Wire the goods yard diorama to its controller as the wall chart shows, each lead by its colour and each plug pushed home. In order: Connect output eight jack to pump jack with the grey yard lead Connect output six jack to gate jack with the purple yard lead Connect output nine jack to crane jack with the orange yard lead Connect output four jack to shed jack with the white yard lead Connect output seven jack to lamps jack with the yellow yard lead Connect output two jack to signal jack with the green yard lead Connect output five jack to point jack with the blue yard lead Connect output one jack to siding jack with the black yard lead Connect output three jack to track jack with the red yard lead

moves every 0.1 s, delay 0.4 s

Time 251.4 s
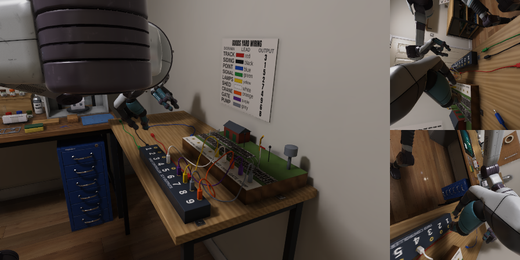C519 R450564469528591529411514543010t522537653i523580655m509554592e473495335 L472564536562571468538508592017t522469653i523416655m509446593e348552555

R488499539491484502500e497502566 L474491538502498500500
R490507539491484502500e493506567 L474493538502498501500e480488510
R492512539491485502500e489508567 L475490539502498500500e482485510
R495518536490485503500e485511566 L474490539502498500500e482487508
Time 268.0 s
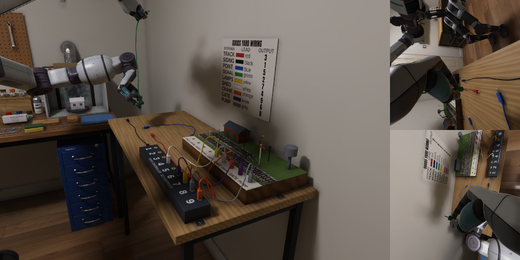C519 R441469560530534589545577455000t522544653i524571654m509556579e441448419 L430567564564571469545498589000t521458653i525429655m509446593e310544565

Lm500500496
Lm500500496
hold
Lt505479493i500521491m500500496
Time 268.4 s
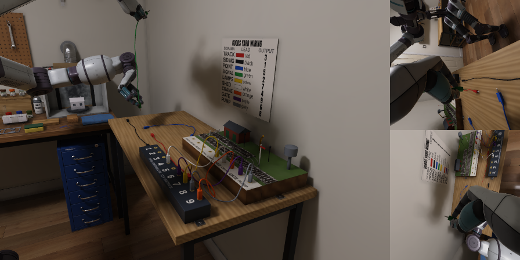C519 R441469560530534589545577455000t522544653i524571654m509556579e441448419 L430567564564571469545498589000t521456652i526430655m509446588e310544565

hold
Lt506479493m500499497
hold
hold
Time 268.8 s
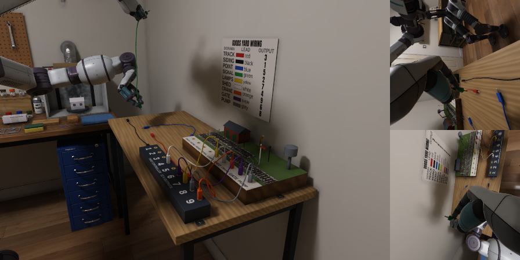C519 R441469560530534589545577455000t522544653i524571654m509556579e441448419 L430567564564571469545498589000t520456652i528431655m509446583e310544565

Li504520492m500499498
hold
hold
hold
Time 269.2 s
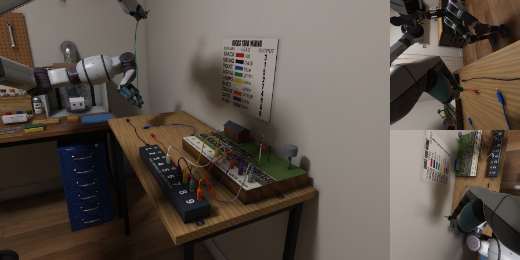C519 R441469560530534589545577455000t522544653i524571654m509556579e441448419 L430567564564571469545498589000t521457653i524431655m509445580e310544565

hold
hold
hold
hold
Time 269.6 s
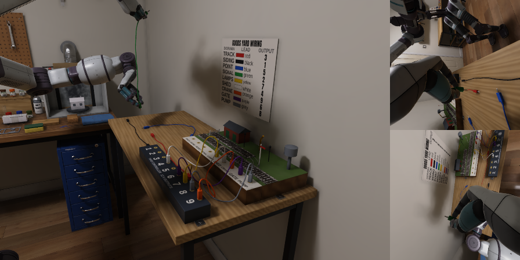C519 R441469560530534589545577455000t522544653i524571654m509556579e441448419 L430567564564571469545498589000t521456653i527431655m509444578e310544565

R497511493501504507500t503514496i502485495e499491493 L497491507
R493523485502507513500t504519494i504481492e505495488 L495482514500499501500t506479493
R491527480503508516500e513507488 L493476518
R492529480503508517500t504521493i504480492e518516487 L494477517501499502500
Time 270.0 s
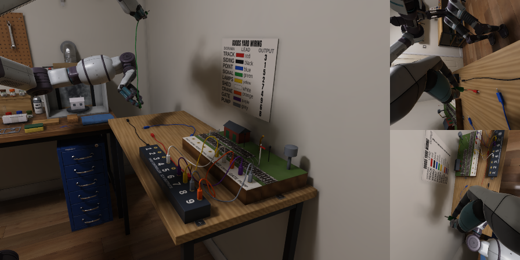C519 R441469560530534589545577455000t521544653i524571654m509556579e441448419 L430567564564571469545498589000t521456653i527431655m509444578e310544565

R493530481503508517500 L495478517501498502500
R493531481503508517500i501481492 L495478518501498502500
R491531481503508517500 L494477518
R491530481503508517500 L493476518500499502500
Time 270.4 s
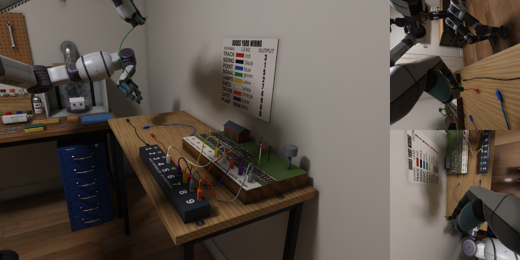C519 R438478553532537587526585455000t522544653i527569654m509556579e445449414 L427560569563571470544499590000t522456653i527431655m509444578e311540566

R492530482503508517500e518523485 L494476516501499502500
R493531483504508517500e517523485 L495476516501499502500
R495533485503508517500 L496475515501498502500t506478492
R496535488503508517500 L497475514t502478493i502522491e506486503
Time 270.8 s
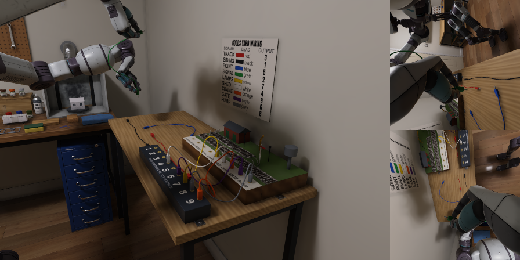C519 R435491545534540585499591458000t522544653i525569654m509556579e454459409 L425550577562573472543499591000t522456653i527431655m509444578e313536567

R498535492503508517500 L498473512501499501500e504478505
R498536495504508517500 L499472510501499502500e504477504
R500536499505508516500 L500471507501498502500e507481503
R501537502507508515500 L502471504e506479503
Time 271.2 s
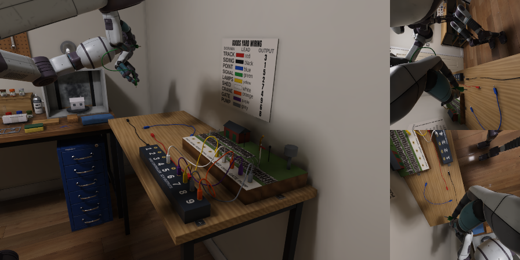C519 R432505538534544583472589464000t522544653i525569654m509556579e461470403 L422539584561575474541499591000t522456653i527431655m509444578e316531569

R504536506508508515500 L504471502501499502500e508480502
R506536509508508515500 L505470499501498502500e511485501
R507534513508508515500 L508472495e511488500
R508533515509508515500 L509472493500499501500e509481501
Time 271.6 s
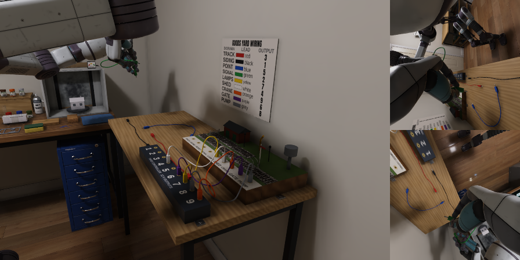C519 R432520537533547582447581475000t522544653i525569654m509556579e466485399 L422527587559577475539500592000t519455653i529431655m509444578e318521570

R509532517509508515500 L510474491500499502500e509482500
R510530519509508514500 L510474489501498501500
R510529520509508514500 L511475487501499501500
R509529521509508514500 L512475487500499501500
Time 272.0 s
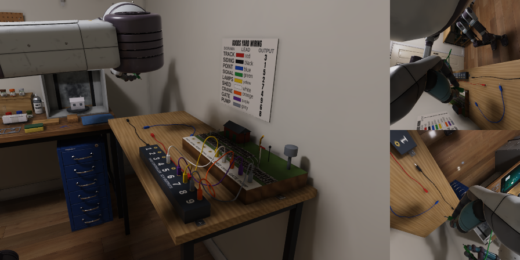C519 R434535541534545583428569492000t522544653i525569654m509556579e468503396 L424515587558578477537500593000t519455653i529431655m509444578e323514571

R510529521509508514500 L512476487500499501500
R510530521509508514500 L512476487500498501500e514486499
R510529521510509514500 L511476487500498502500e510480499
R510528520510509514500 L511475487e510480498
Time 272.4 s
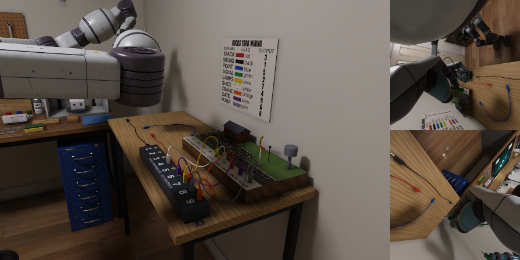C519 R438548549534543584415552509000t522544653i525569654m509556579e467521396 L429504582557580479536500593000t519455653i529431655m509444578e329509570

R509526518508508513500 L510477488501499501500e510485497
R508522515507506510500t503517495i502486495 L509482490
R505513510505504506500t501506499i501495499 L505490494
Rt500499500i500501500
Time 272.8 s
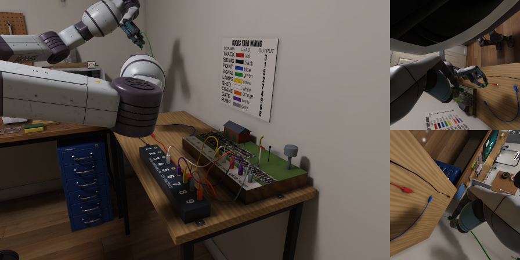C519 R442560559536540584408530525000t522544653i525569654m509556579e462538398 L434494576555581480533501594000t519455653i529431655m509444578e334502570

hold
Rt500499499i500500499
Ri500501500
Rt500498500i499503500 L501500500
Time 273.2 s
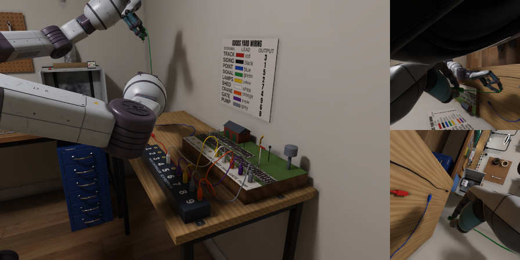C519 R445568564537539584407515534000t522543654i524570654m509556579e459546399 L437488573554582481533500595000t519455653i529431655m509444578e337499569

Rt501493500i499508500m500499503
Rt500489500i498513500m500498505
Rt500492500i499510501m500499509
Rm500501506
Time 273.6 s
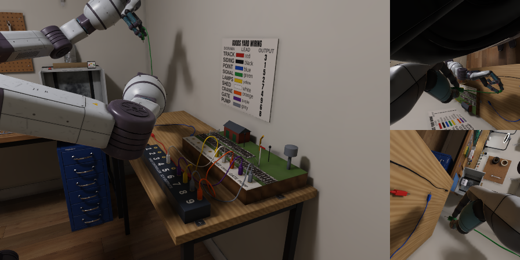C519 R444567564537538585407516534002t521541653i524572654m509556579e459546399 L437488573555582481533500595000t519455653i529431655m509444578e337500569

Rm500500504
R499500499m500500503
R497498495497503503500m499500503
R495496490494505506500
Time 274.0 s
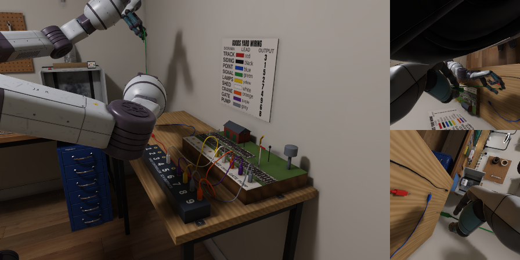C519 R444567564537538585407516534017t521532653i523584654m509554586e459546399 L437488573554582481533500595000t519455653i529431655m509444578e337499569

R493493488492507508500m500500503e507486497
R493493489491508509500e506486499
R493490492491509510500m500500502e503487503
R494486495491509510500m500500501
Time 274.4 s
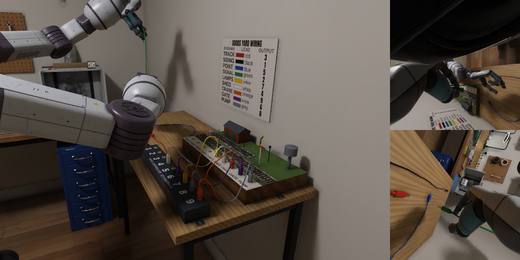C519 R444567562539541582408514536018t521531653i523585655m509555590e460544398 L437488573554582481533500595000t519455653i529431655m509444578e337499569

R494484498491509510500
R494485500491509510500
R494484502491508510500
R495485502491508510500
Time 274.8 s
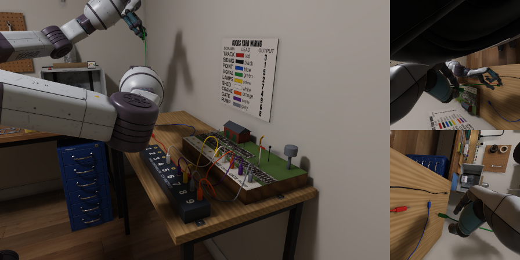C519 R441564558541557571411507546018t521531653i523585655m509554592e462538399 L437487573555582481533500595000t519455653i529431655m509444578e337499569

R498490501494505506500
hold
hold
hold
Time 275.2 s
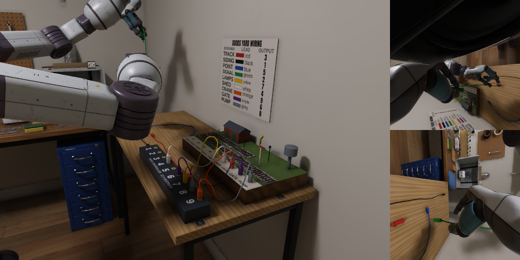C519 R438558557540571558417501556018t521531653i523585655m509554592e461532405 L437488573554582481533500595000t519455653i529431655m509444578e337499569

hold
hold
hold
hold
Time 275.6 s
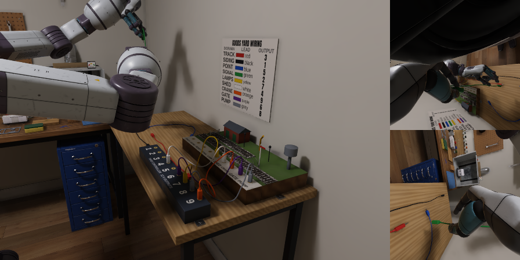C519 R438557557539575554419500558018t521531653i523585655m509554592e461531406 L437488573554582481533500595000t519455653i529431655m509444578e337499569

hold
hold
hold
hold
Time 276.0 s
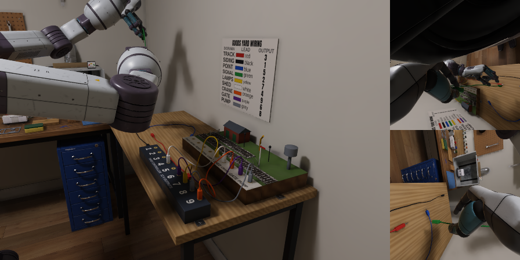C519 R438557557539575554419500558018t521531653i523585655m509554592e461531406 L437488573555582481533500595000t519455653i529431655m509444578e337499569

hold
hold
hold
hold
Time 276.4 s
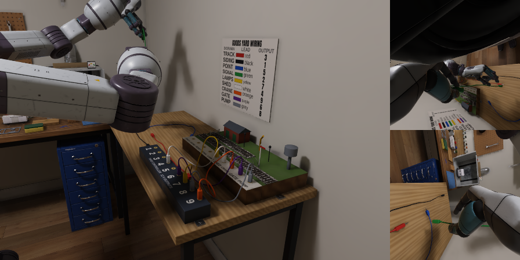C519 R438557557539575554419500558018t521531653i523585655m509554592e461531406 L437488573555582481533500595000t519455653i529431655m509444578e337499569

hold
hold
hold
hold
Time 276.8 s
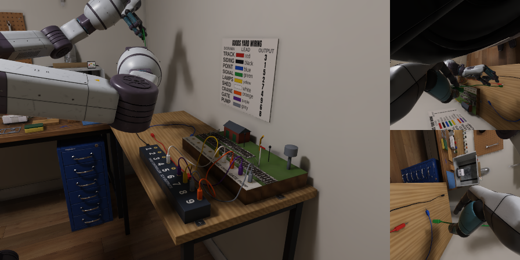C519 R438557557539575554419500558018t521531653i523585655m509554592e461531406 L437488573555582481533500595000t519455653i529431655m509444578e337499569

hold
hold
hold
R498500487501493500500
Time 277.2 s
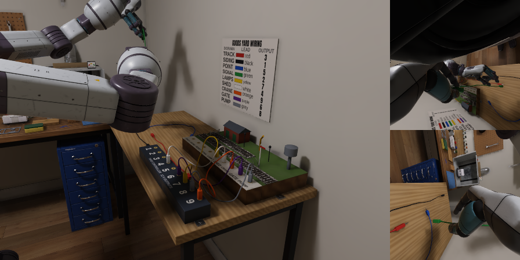C519 R438557557539575554419500558018t521531653i523585655m509554592e461531406 L437488573555582481533500595000t519455653i529431655m509444578e337499569

R498502476501486499500
R502511475501483499500
R504519482501483499500
R506526493501482499500
R508529502501482499500e492518505
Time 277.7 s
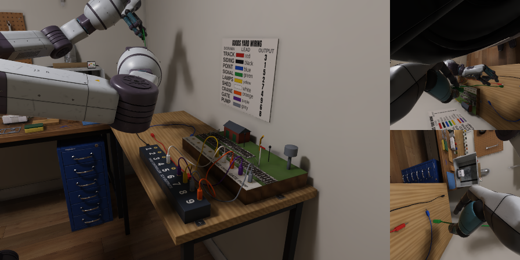C519 R437557554536574557415500553018t521531653i523585655m509554592e462533401 L437488573555582481533500595000t519455653i529431655m509444578e337499569

R509527510501484499500
R509522514501487499500
R505514517500492499500
R504507518
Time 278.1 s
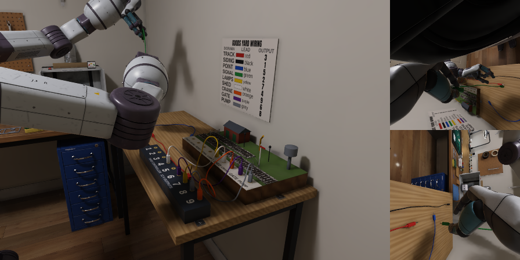C519 R439565548522572566404502530018t521531653i523585655m509554592e461541398 L437488573555582481533500595000t519455653i529431655m509444578e337499569

R502502517
R502501513
R501500507
hold
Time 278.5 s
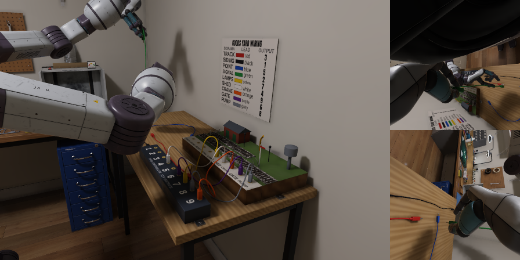C519 R441573554511571569401502514018t521531653i523585655m509554592e456544407 L437488573554582481533500595000t519455653i529431655m509444578e337499569

hold
hold
hold
hold
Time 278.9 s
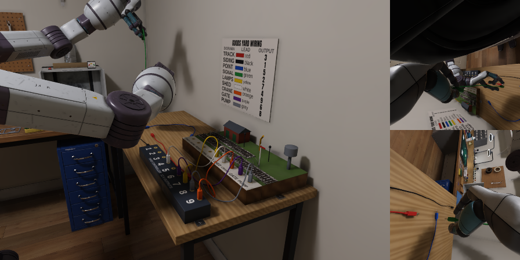C519 R442574559512571569401503514018t521531653i523585655m509554592e454543411 L437488573555582481533500595000t519455653i529431655m509444578e337499569

R502502504t500504500i500497500
R503503507t500505500i500495500
Rt500505500i500495500
Rt500504500i501495500
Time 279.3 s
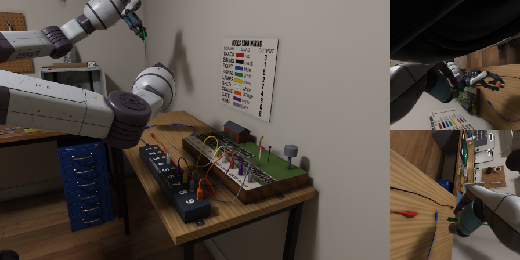C519 R442574559512571569401503514018t521531653i523585655m509554592e454543411 L437488573555582481533500595000t519455653i529431655m509444578e337499569

Rt500504500i501495500
R500500500t500504500i501495500
Rt499504500i500495500
Rt499504500i500495500
